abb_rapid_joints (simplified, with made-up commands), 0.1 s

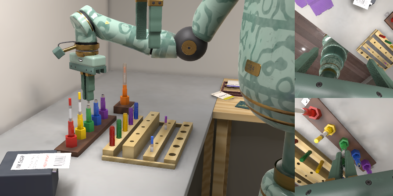R joints 23 13 18 81 136 133 77, 437 -418 923, 0 0 -100, 55 -83 0, 7. L joints 85 6 -84 102 124 -119 136, 346 -42 1139, 0 0 -100, 0 -100 0, 110. Torso joints 475. Base. Camera 506 709 1238, -20 -94 -28, -98 21 2
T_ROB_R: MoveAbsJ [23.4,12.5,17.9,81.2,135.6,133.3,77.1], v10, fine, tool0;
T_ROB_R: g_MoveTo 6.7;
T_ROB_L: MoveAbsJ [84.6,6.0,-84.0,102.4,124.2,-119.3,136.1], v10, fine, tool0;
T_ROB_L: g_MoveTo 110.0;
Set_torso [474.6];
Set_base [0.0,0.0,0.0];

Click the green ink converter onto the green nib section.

T_ROB_R: MoveAbsJ [23.5,12.1,18.7,80.3,135.8,131.8,77.3], v40, fine, tool0;
T_ROB_R: g_MoveTo 0.0;
T_ROB_L: MoveAbsJ [84.6,6.0,-84.0,102.2,124.2,-119.3,136.1], v10, fine, tool0;
Set_base [-0.1,0.0,0.0];
